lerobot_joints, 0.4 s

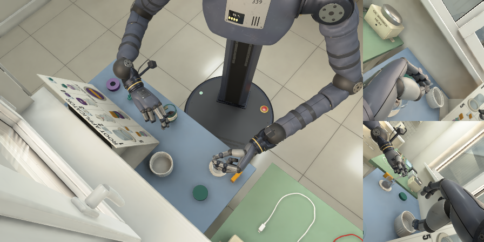R joints -16 35 5 120 88 -50 -67, 430 -201 172, 44 37 -82, 37 76 54, 60, tips 15 9 125, 23 85 126, 7 84 125, -10 40 66, -21 39 60. L joints 5 32 -42 99 39 -3 83, 489 28 126, 20 -97 -11, -96 -21 17, 0, tips 15 -41 124, 24 -53 126, 6 -53 125, -10 -43 56, -22 -42 51. Torso joints 738. Base. Camera 809 60 1144, -38 -17 -91, -31 95 -5
{"right_j1.pos": -15.9, "right_j2.pos": 34.9, "right_j3.pos": 5.4, "right_j4.pos": 119.5, "right_j5.pos": 88.0, "right_j6.pos": -49.8, "right_j7.pos": -67.1, "right_grip.pos": 63, "right_thumb_x.pos": 14.8, "right_thumb_y.pos": 9.4, "right_thumb_z.pos": 124.5, "right_index_x.pos": 23.5, "right_index_y.pos": 84.9, "right_index_z.pos": 125.6, "right_middle_x.pos": 6.5, "right_middle_y.pos": 84.3, "right_middle_z.pos": 125.1, "right_ring_x.pos": -9.8, "right_ring_y.pos": 40.1, "right_ring_z.pos": 65.9, "right_little_x.pos": -21.5, "right_little_y.pos": 39.1, "right_little_z.pos": 59.7, "left_j1.pos": 5.5, "left_j2.pos": 32.2, "left_j3.pos": -42.4, "left_j4.pos": 99.2, "left_j5.pos": 38.7, "left_j6.pos": -2.6, "left_j7.pos": 82.9, "left_grip.pos": 0, "left_thumb_x.pos": 15.0, "left_thumb_y.pos": -40.9, "left_thumb_z.pos": 124.0, "left_index_x.pos": 23.9, "left_index_y.pos": -52.5, "left_index_z.pos": 125.7, "left_middle_x.pos": 6.4, "left_middle_y.pos": -52.7, "left_middle_z.pos": 125.2, "left_ring_x.pos": -10.2, "left_ring_y.pos": -42.7, "left_ring_z.pos": 56.0, "left_little_x.pos": -22.0, "left_little_y.pos": -41.8, "left_little_z.pos": 50.8, "t1.pos": 738.2, "forward.pos": 0.0, "left.pos": 0.0, "turn_left.pos": 0.0}

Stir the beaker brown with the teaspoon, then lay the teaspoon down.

{"right_j1.pos": -15.8, "right_j2.pos": 34.9, "right_j3.pos": 5.4, "right_j4.pos": 119.4, "right_j5.pos": 88.1, "right_j6.pos": -49.9, "right_j7.pos": -67.2, "right_grip.pos": 63, "right_thumb_x.pos": 14.9, "right_thumb_y.pos": 8.8, "right_thumb_z.pos": 124.5, "right_index_x.pos": 23.5, "right_index_y.pos": 84.7, "right_index_z.pos": 125.6, "right_middle_x.pos": 6.5, "right_middle_y.pos": 84.5, "right_middle_z.pos": 125.1, "right_ring_x.pos": -9.8, "right_ring_y.pos": 40.1, "right_ring_z.pos": 66.0, "right_little_x.pos": -21.3, "right_little_y.pos": 39.1, "right_little_z.pos": 59.8, "left_j1.pos": 2.8, "left_j2.pos": 33.5, "left_j3.pos": -41.2, "left_j4.pos": 101.4, "left_j5.pos": 38.6, "left_j6.pos": -2.4, "left_j7.pos": 82.3, "left_grip.pos": 0, "left_thumb_x.pos": 16.5, "left_thumb_y.pos": -53.9, "left_thumb_z.pos": 119.1, "left_index_x.pos": 22.4, "left_index_y.pos": -46.8, "left_index_z.pos": 123.5, "left_middle_x.pos": 5.7, "left_middle_y.pos": -45.3, "left_middle_z.pos": 121.4, "left_ring_x.pos": -10.6, "left_ring_y.pos": -42.2, "left_ring_z.pos": 55.8, "left_little_x.pos": -21.3, "left_little_y.pos": -41.0, "left_little_z.pos": 51.4, "t1.pos": 738.2, "forward.pos": 0.0, "left.pos": 0.0, "turn_left.pos": 0.0}
